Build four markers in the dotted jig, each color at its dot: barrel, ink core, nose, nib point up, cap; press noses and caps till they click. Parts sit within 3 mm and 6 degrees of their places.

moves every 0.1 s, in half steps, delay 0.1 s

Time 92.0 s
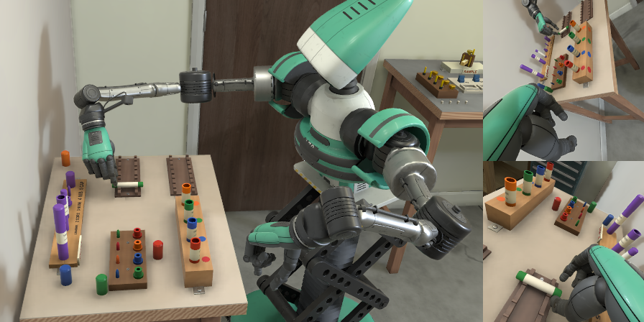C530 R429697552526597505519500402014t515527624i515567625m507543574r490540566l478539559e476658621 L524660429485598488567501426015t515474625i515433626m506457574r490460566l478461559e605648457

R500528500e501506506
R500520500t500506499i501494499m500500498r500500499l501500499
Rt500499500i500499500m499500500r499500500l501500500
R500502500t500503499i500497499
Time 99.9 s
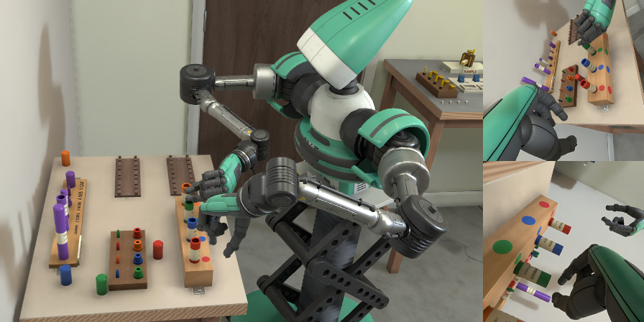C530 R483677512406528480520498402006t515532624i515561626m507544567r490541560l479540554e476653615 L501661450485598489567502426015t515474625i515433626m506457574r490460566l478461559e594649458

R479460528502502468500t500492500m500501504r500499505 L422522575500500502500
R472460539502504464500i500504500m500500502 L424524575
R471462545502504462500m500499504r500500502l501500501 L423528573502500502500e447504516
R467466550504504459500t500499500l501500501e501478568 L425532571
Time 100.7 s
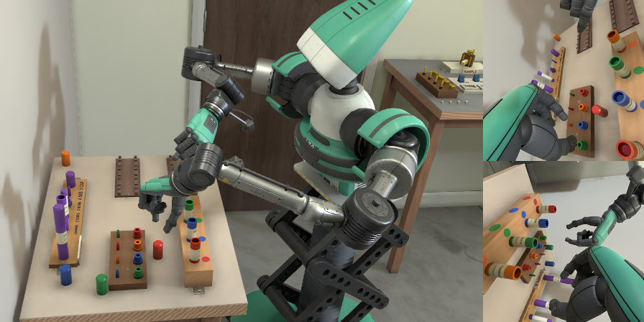C530 R472665529431571486514494401021t515522624i515572626m507543574r490540566l479539559e476646637 L469674479485598491567503426015t515474625i515433626m506457574r490460566l478461559e570652464

R463482552504504459500 L440566557
R463484552501504458500 L454568543
R461484553501504458500 L469566532502500502500
R461486553504504459500 L484554516
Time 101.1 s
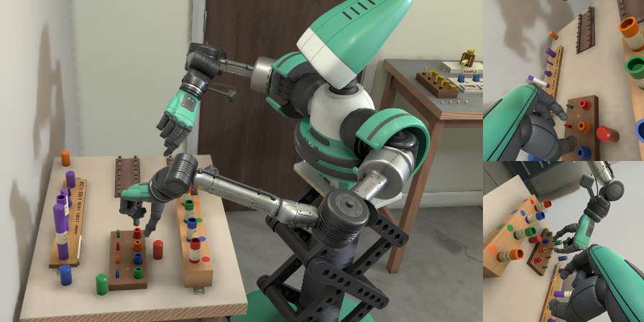C530 R465662540454588489509492401021t515522624i515572626m507543574r490540566l478539560e478646647 L457687489484598491567504426015t515474625i515433626m506457574r490460566l478461559e561657470

R461488553504502459500 L493542507
R461488553504502459500 L498522502
R462490555504504459500e506496513
R462492555504504459500
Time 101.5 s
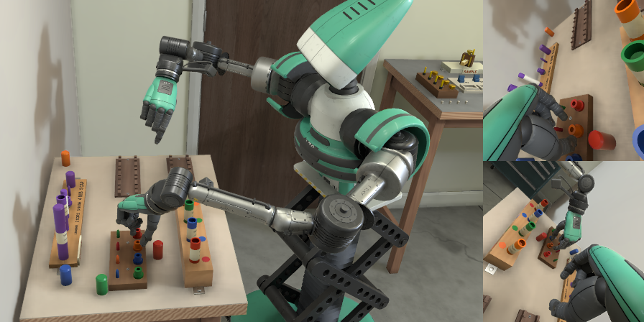C530 R458660550481598492505493400021t515522624i515572626m507543574r490540566l478539560e480647653 L456695491483598492567505426015t515474625i515433626m506457574r490460566l478461559e560661472

R460494555504504459500
R461494553504504459500
R461496553504504459500
R460498553504504459500
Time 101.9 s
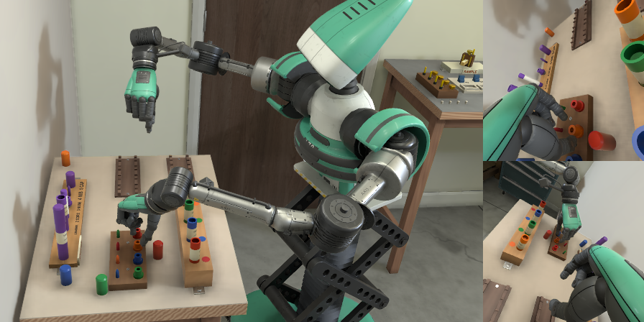C530 R450659563513599495500495400021t515522624i515572626m507543574r490540566l478539560e480648654 L456694491483598492567505426015t515474625i515433626m506457574r490460566l478461559e560661472

R460500555504504459500
R462502555504504459500
R461504553504502461500
R467506546502502466500
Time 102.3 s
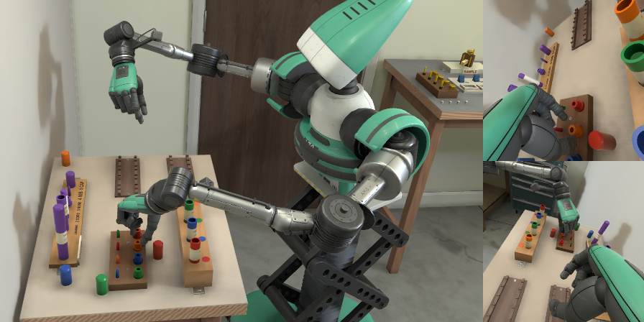C530 R443659573538593496497497400021t515522624i515572626m507543574r490540566l478539560e479648652 L456694491483598492567505426015t515474625i515433626m506457574r490460566l478461559e560661472

R472508539503502470500
R481510530504502477500
R486512520502502484500
hold
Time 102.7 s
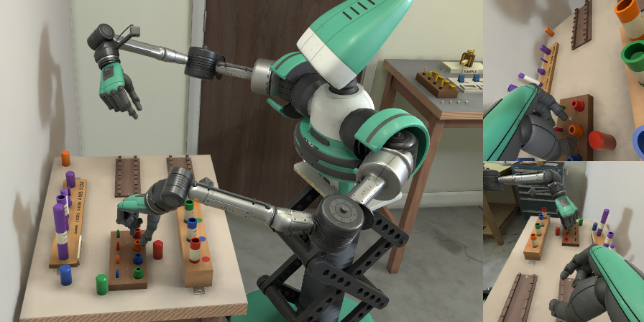C530 R439660580555583497495499400021t515522624i515572626m507543574r490540566l478539560e478649647 L456694491483598492567505426015t515474625i515433626m506457574r490460566l478461559e560661472

hold
hold
L500512498
R500500500 L500522498t500496500i500503500
L500526498t500494499i500506499r500500499
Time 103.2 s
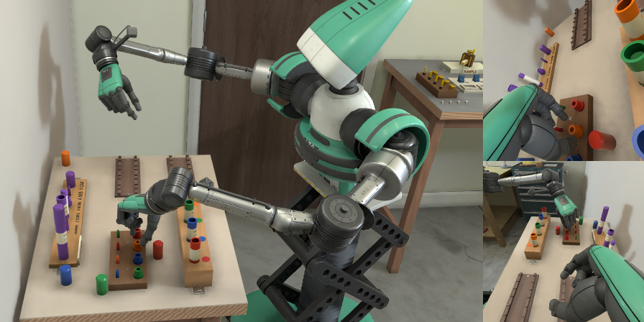C530 R438661580557582497495500400021t515522624i515572626m507543574r490540566l478539560e478649646 L456695491483598492567505426015t515474625i515433626m506457574r490460566l478461559e560662472

L500518498t500497500i500503500r501500500e502500498
Re500492502
Li500499500
hold
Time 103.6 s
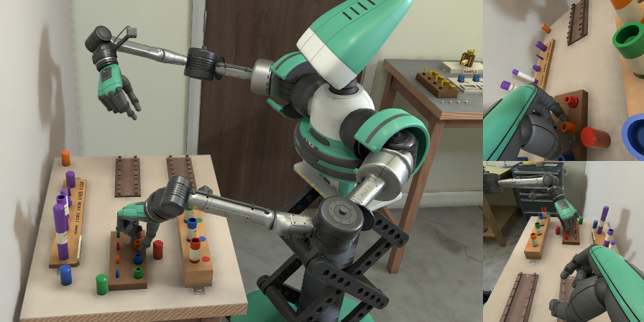C530 R438661580557582497495500400021t515522624i515572626m507543574r490540566l478539560e478648646 L455699490483598492567505426009t515470624i515436626m506457574r491460566l478461559e560662472

Lt500497500i500504500r499500500
L500500502t500494500i500505500
hold
Lt500495500i501506500
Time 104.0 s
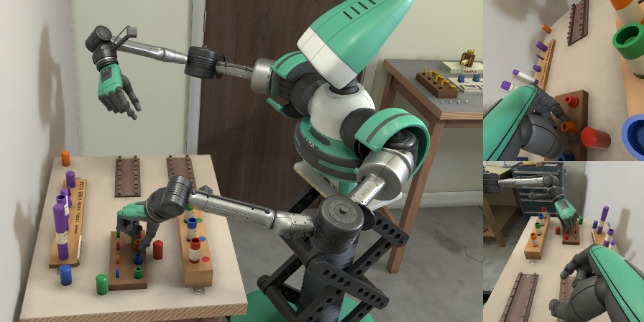C530 R438661580557582497495500400021t515522624i515572626m507543574r490540566l478539560e478648646 L455699491483598492567505426006t515468625i515439626m506457574r490460566l478461559e560662472

Lt500497499i501505499
Lt501493497i502509497m500500498r500499498l501499498
Lt501488495i502512495m500500497r500500497
Lm500500497l501499497
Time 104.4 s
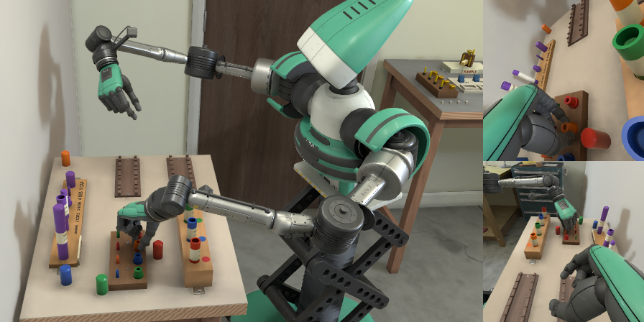C530 R438661580557582497495500400021t515522624i515572626m507543574r490540566l478539560e478648646 L456699491483598492567505426004t515467625i516441626m506457574r490460566l478461559e560662472

Lt501487496m500500497r500500497
L500496500m500500497r500500497l501500498
L500490500t501488497m500500497r500500497l500500498
L500478500
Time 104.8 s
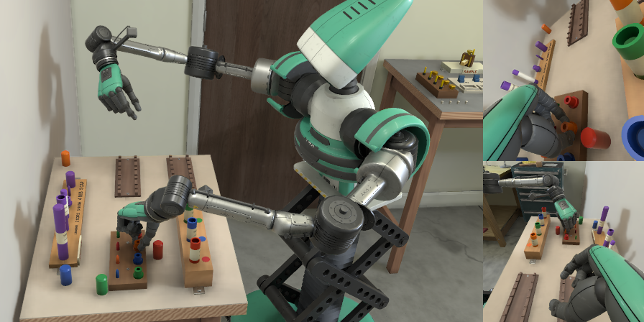C530 R438661580557582497495500400021t515522624i515572626m507543574r490540566l478539560e478648646 L456699491483598492567505426002t515466624i516441625m506456570r490460562l479460556e560662472

L502468500m500500497r500499497l500500498
L504458504
L507450509m500500497r500499497l500499498
L515440523
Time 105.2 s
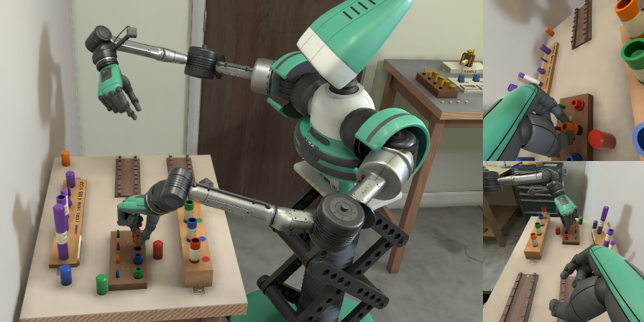C530 R438661580557582497495500400021t515522624i515572626m507543574r490540566l478539560e478648646 L456692491483598492567505426003t515466624i516441625m507456566r490459559l479460553e560659471

L524434536m500500497r500499498l500499498
L534436553
L543442564
L548452573m500499499r500499499l500499499e519478486
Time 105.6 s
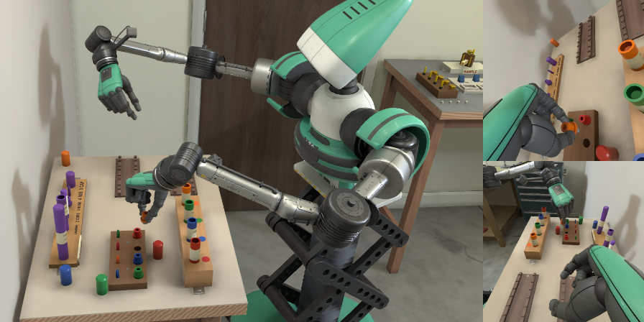C530 R438661580557582497495500400021t515522624i515572626m507543574r490540566l478539560e478648646 L461680499483598492567505426003t515466624i516441625m507456563r490458556l478459551e563655469

L550460575
L553470581
L553476579
L548486573
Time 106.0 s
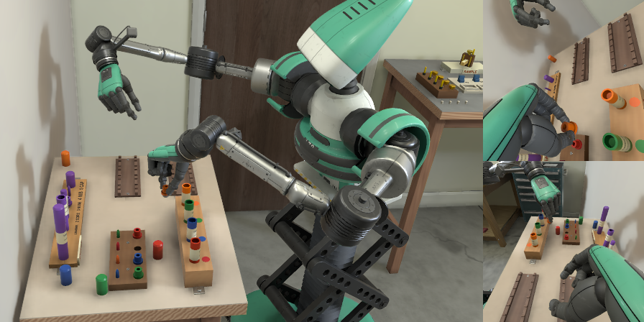C530 R438661580557582497495500400021t515522624i515572626m507543574r490540566l478539560e478649646 L471672515483598491567505426003t515466624i516441625m507455562r490458556l478458550e566652467

L541496562
L529506545
L519512528
L509512513
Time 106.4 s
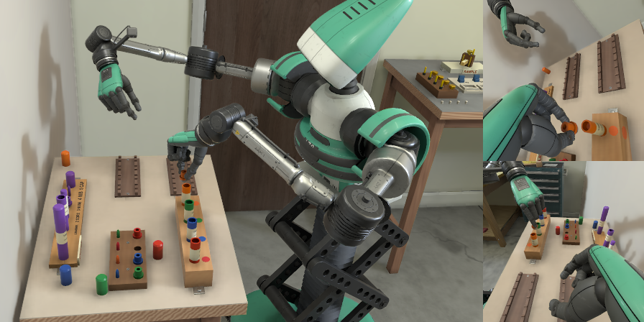C530 R438661581557582497495500400021t515522624i515572626m507543574r490540566l478539560e478649646 L478671526483598491567505426003t515466624i516441625m507455562r490458556l478458550e566652467

L502508504
hold
hold
hold
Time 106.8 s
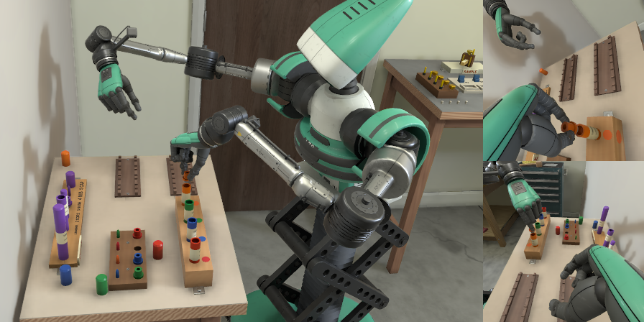C530 R438661580557582497495500400021t515522624i515572626m507543574r490540566l478539560e478649646 L479673528483598492567505426003t515466624i516441625m507455562r490458556l478458550e567653466

L500508500
L500514500e504500498
L500518500
L500514500
L502516500502500498500
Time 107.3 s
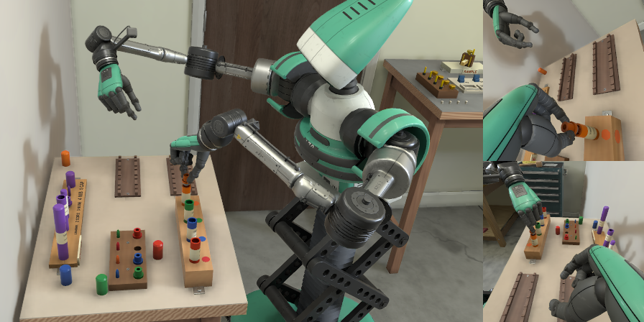C530 R438661580557582497495500400021t515522624i515572626m507543574r490540566l478539560e478649646 L479676528483598492567505426003t515466624i516441625m507455562r490458556l478458550e567653466

L500516500504500498500t502488496r499499500
L500522498
L500526500
L502534500
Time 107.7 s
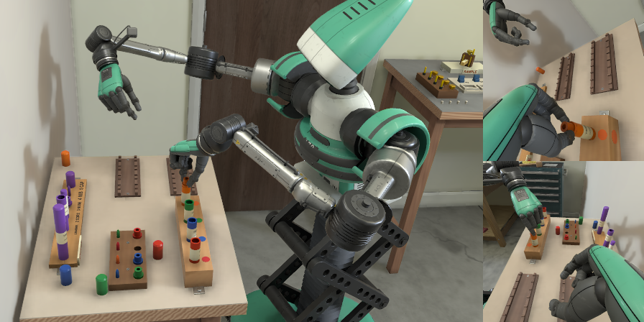C530 R438661581557582497495500400021t515522624i515572626m507543574r490540566l478539560e478649646 L479678528483598494567507426003t515466624i516441625m507455562r490457556l478458550e568655466

L500538498
L498538498
R496502498
hold
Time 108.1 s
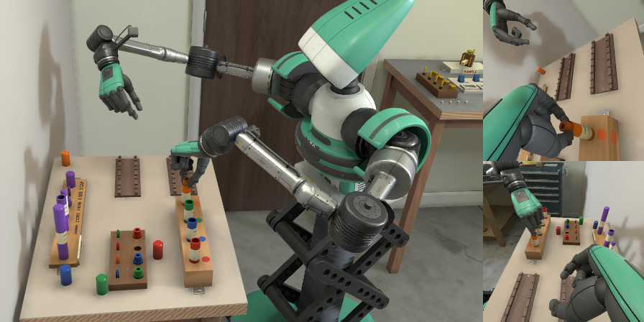C530 R439661581556582497495500400021t515522624i515572626m507543574r490540566l478539560e478649646 L479679528482598494567508426002t514465623i516440625m507455562r489457556l478458550e568655466

hold
L500518498
L500500496t502492498i502509497
L498498496t500497499i500503499
L498498498t499500500i500499500
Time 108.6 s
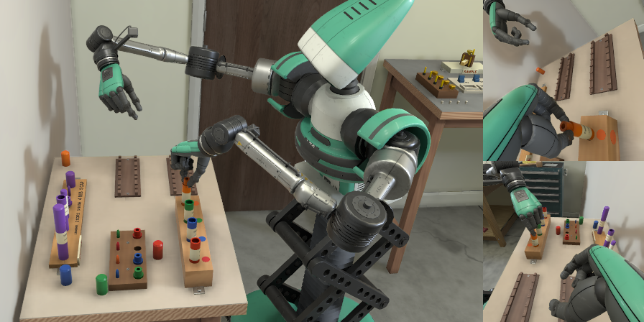C530 R439661581557582497495500400021t515522624i515572626m507543574r490540566l478539560e478649646 L479679528484598493567506426003t514465624i516440625m507455562r489457556l478458550e568655466

L500496502t499501500
L502492502t500502500i500498500
L502484500t500502500i500498500
L500478496i500499500
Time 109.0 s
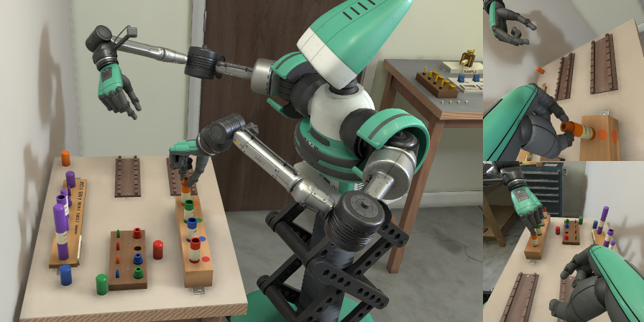C530 R438661581557582497495500400021t515522624i515572626m507543574r490540566l478539560e478649646 L479678528484599493567506426005t514467624i516438625m507455562r489457556l478458550e567655466

L492476481500498500500t500504500i499496500m500501503r500502502l501501502
L485480459500496500500t501505500m500501504r500501504l500501503
L479488436500492500500m500501508r500502507l501502506e513490493
L473498420500490500500t501503501i500498500m500500505l500501503
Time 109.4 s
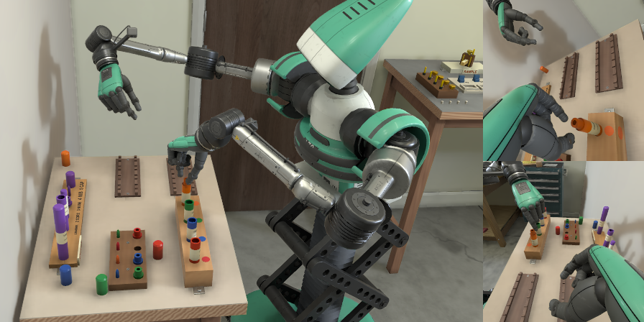C530 R438661581557582497495500400021t515522624i515572626m507543574r490540566l478539560e478649646 L478674524484599493568506427010t514471624i515435625m507456565r490458558l478459552e567653466

L468504409498490500500r500500504l501502503
L467510403498490500500m500500502r500500502l501501503
L467514401498488500500r500500502l501501503
L467520399500488502500m499500502r500500502
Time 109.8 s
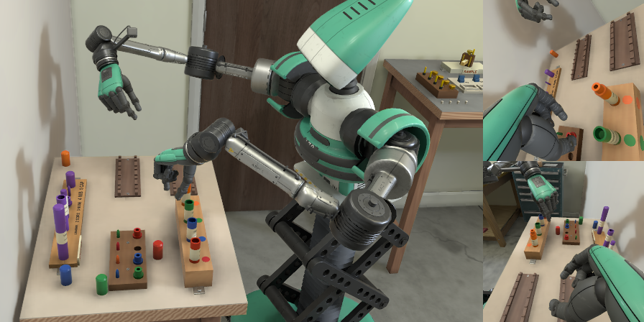C530 R438661580557582497495500400021t515522624i515572626m507543574r490540566l478539560e478649646 L471674503485599492574505433014t515474625i515432625m507457570r490459564l479461557e570653465

L465524401500488502500m499500502l500500502
L467530403498488500500m500500502r500501501
L468538407498488500500m500500502
L470546413498488500500e489510507
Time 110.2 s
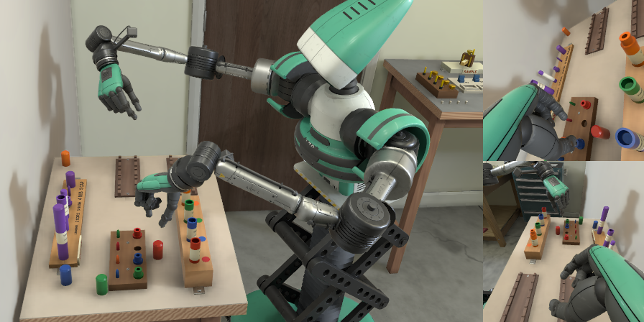C530 R438661580557582497495500400021t515522624i515572626m507543574r490540566l478539560e478649646 L465679486485599491579506438014t515474625i515432625m506457572r490459566l478461560e569655465

L476554428498490500500e490508505
L482554450498492502500
L489548471498494502500
L494538487498494500500
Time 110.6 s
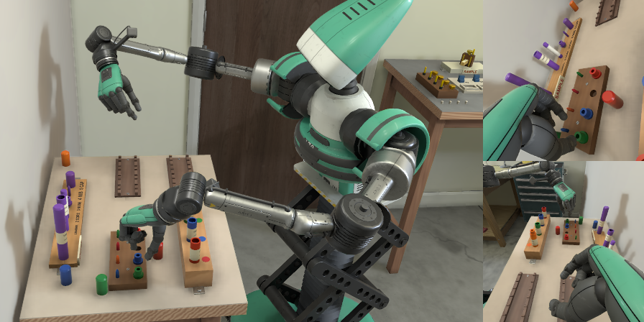C530 R438661580557582497495500400021t515522624i515572626m507543574r490540566l478539560e478649646 L460689471486598489583505444014t515474625i515432625m506457573r490460566l478461560e567657466

L500522496
hold
hold
L500498500
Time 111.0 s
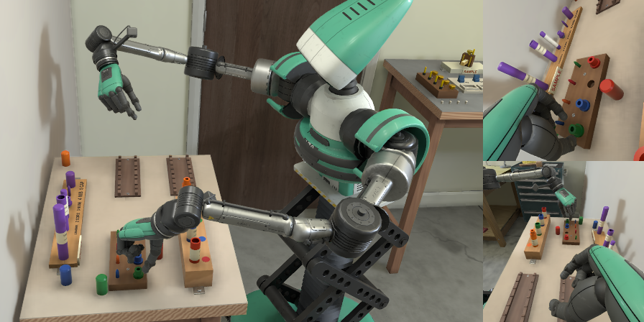C530 R438661581557582497495500400021t515522624i515572626m507543574r490540566l478539560e478649646 L460695469487598488584505446014t515474625i515432625m506457573r490460566l478461560e567659467

L500500500
L500510500
L500522500t500497500i500503500
L500524500t500496499
L500518500t501491498i501507498m500499499r500499498l501499498
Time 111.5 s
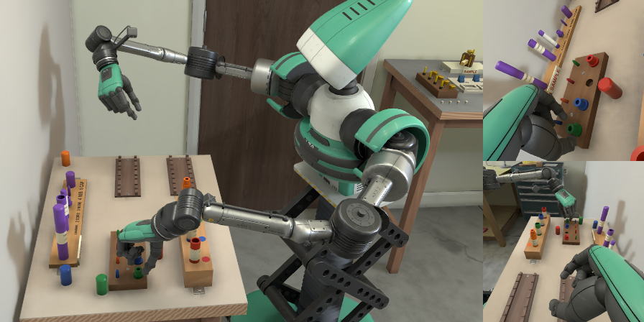C530 R438661581557582497495500400021t515522624i515572626m507543574r490540566l478539560e478649646 L460697469487598488584505446014t515473625i515433625m506457573r490460566l478461560e567660467

L502510500t500499500i500501500m500499501r501500500l501500500
Lt500497499i500504499m500499500l500500499
L500500500500500502500t500494499i500506499m500500498r500500498l500500498
Lt501494498m500500497l501500497
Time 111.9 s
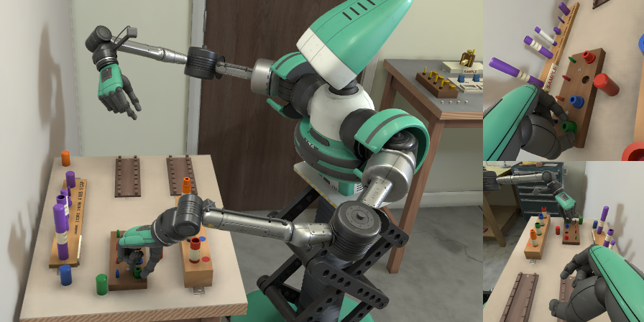C530 R438661580557582497495500400021t515522624i515572626m507543574r490540566l478539560e478649646 L460699469487598488584505446007t515468624i516436625m506456574r491460566l479461559e567662467

Lt501492498i501508498m500500497r500500497
L500498500m500500497r500500497l501499498
L500494500t500492498i501508498m500500497l500500498
L500488500m500500497r500500497l500500498
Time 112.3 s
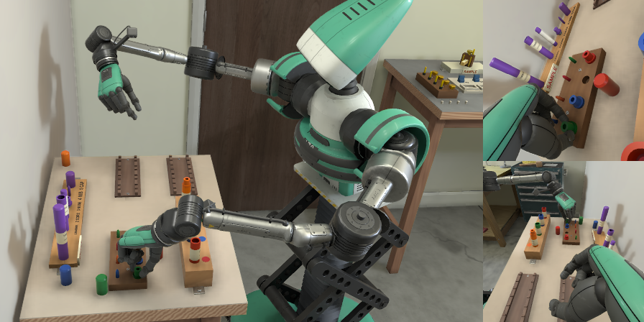C530 R438661580557582497495500400021t515522624i515572626m507543574r490540566l478539560e478649646 L460699469486598488584506446004t515466623i516440624m506456569r490460562l479460556e568662467

L500478500t501491498i501508498m500500497r500500497l500500498
L502470502t501490497m500500497l500499498
L505458506t502490497i501509497m500500497r500499497l500499498
L507448511
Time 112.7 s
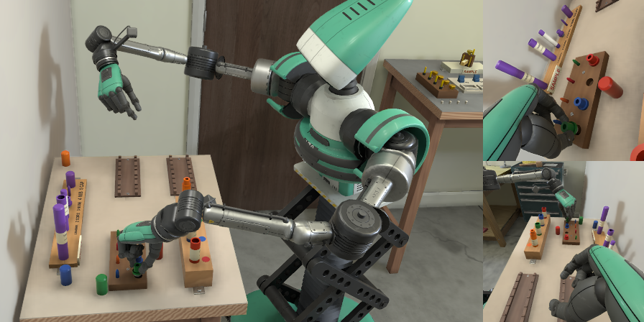C530 R438661580557582497495500400021t515522624i515572626m507543574r490540566l478539560e478649646 L460695469486598488584506446003t514466623i516440625m507456566r491460559l479460553e568660466

L515436527m500499498l500499499
L525434544m500499498r499499499l500499499
L535436563e525472485
L542444574
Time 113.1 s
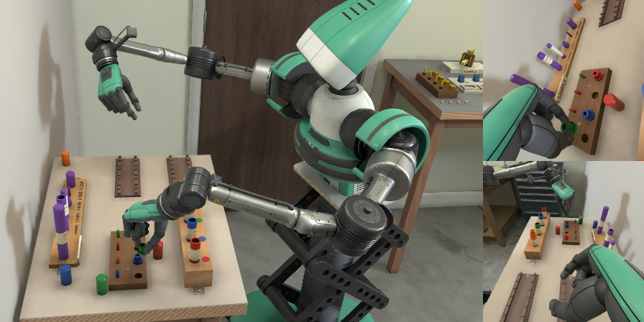C530 R438661580557582497495500400021t515522624i515572626m507543574r490540566l478539560e478649646 L463682475485598488584506446003t514466623i516440625m507455563r490459557l478459552e571655464

L547452581r500498499l500499499
L548462585
L550470589
L550478589
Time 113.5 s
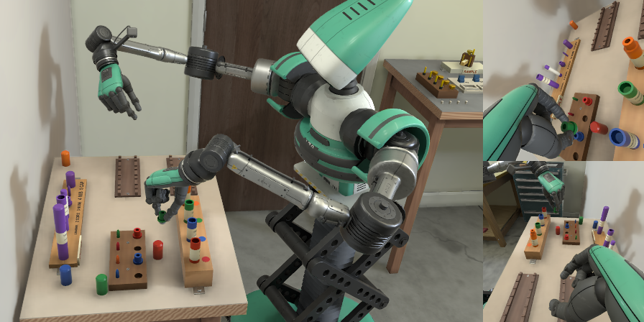C530 R438661581557582497495500400021t515522624i515572626m507543574r490540566l478539560e478649646 L471674490485598488584506446003t514466623i516440625m507455563r490457556l478458551e575652463

L545486582e510488497
L538496568e508488497
L528506549
L520514532
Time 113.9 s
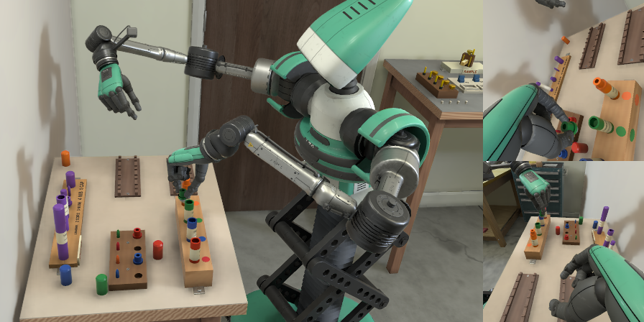C530 R438661581557582497495500400021t515522624i515572626m507543574r490540566l478539560e478648646 L480671506485598488584506446003t514466623i516440625m507455563r490457556l478458551e577650462

L510512515
L503508506
hold
hold
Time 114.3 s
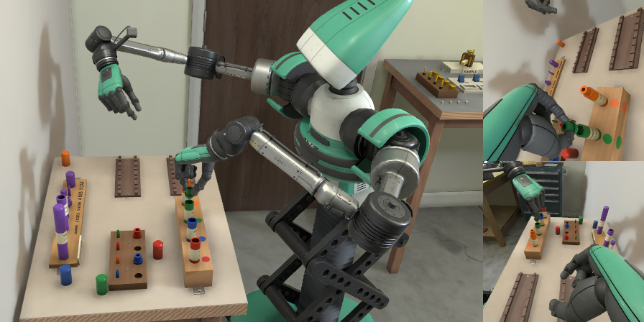C530 R438661580557582497495500400021t515522624i515572626m507543574r490540566l478539560e478649646 L482673511486598488584506446003t514466623i516440625m507455563r490457556l478458551e578651461

L500500500
Lt503490497
hold
L502506500
L502512500
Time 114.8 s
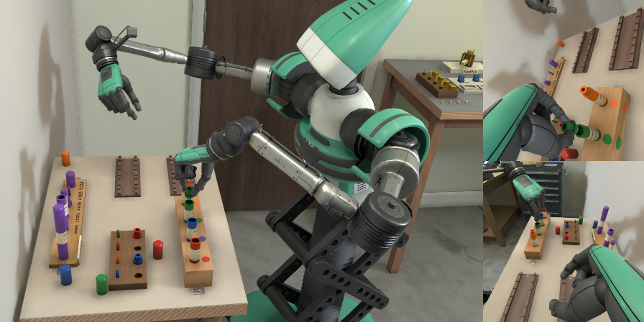C530 R438661580557582497495500400021t515522624i515572626m507543574r490540566l478539560e478649646 L482673511486598488584506446003t515466624i516440625m507455563r490457556l478458551e578651461

L502516500
L500514500
L500516500502500502500
L502518498504500502500
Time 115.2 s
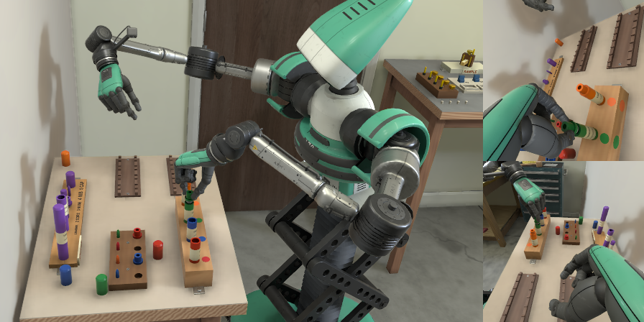C530 R438661580557582497495500400021t515522624i515572626m507543574r490540566l478539560e478649646 L482676511485598488584506446003t515466624i516440625m507455563r490457556l478458551e579653461

L502522498
L502526500
L502532500
L500536500
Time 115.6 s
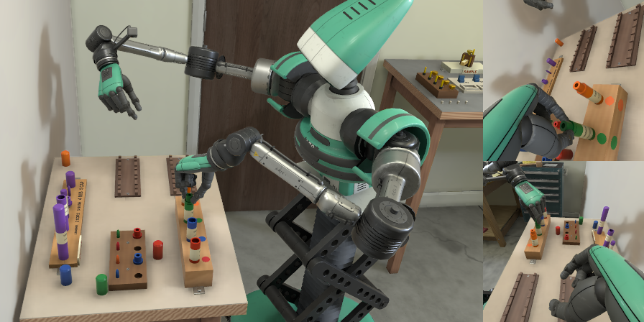C530 R439661581557582497495500400021t515522624i515572626m507543574r490540566l478539560e478649646 L482679511483598490584509446002t515464623i516439625m507455563r490457556l478458551e580654461

Lt502492498
hold
L500532498
hold
L500530498
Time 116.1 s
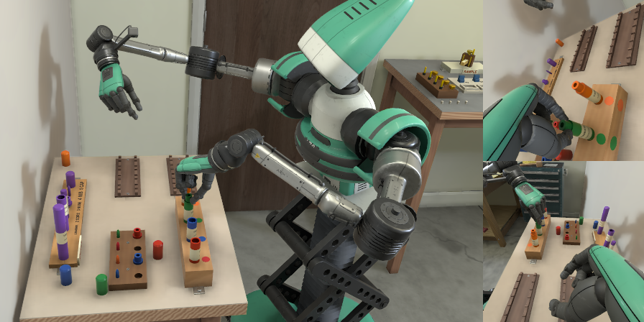C530 R439661581557582497495500400021t515522624i515572626m507543574r490540566l478539560e478649646 L483679511483598490584509446002t513463622i515439625m507455563r490457556l478458551e580655461

L500516498
L500502498t502494499i501508498
L498498498t500498500i500503500
Lt499500500i500499500
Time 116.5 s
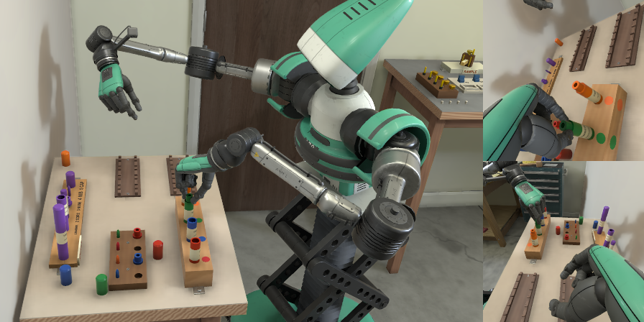C530 R438661580557582497495500400021t515522624i515572626m507543574r490540566l478539560e478649646 L482679510485598490584508446003t514464623i515438625m507455563r490457556l478458551e580654461

L500498502t500501500i500498500
L502496502t500501499
L502484500
L498472496t500501500i500499500
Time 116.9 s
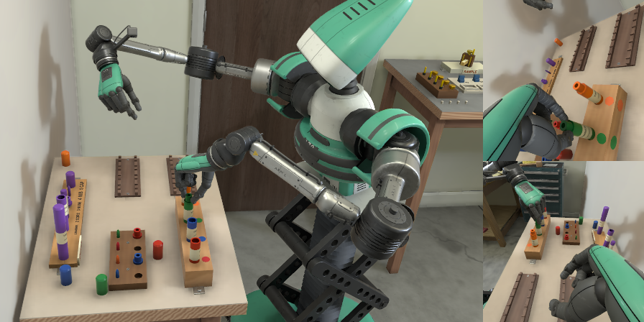C530 R438661581557582497495500400021t515522624i515572626m507543574r490540566l478539560e478649646 L483677510485598490584507446005t513466623i515436625m507455563r490457556l478458551e579654461

L486470483t500502500i500498500
L472478467t500504501m500500502r500501502l500501501
L456492448t501505501m500501506r500504504l501503503
L445506436t501505501i499499500r500501505l500502504e477498509
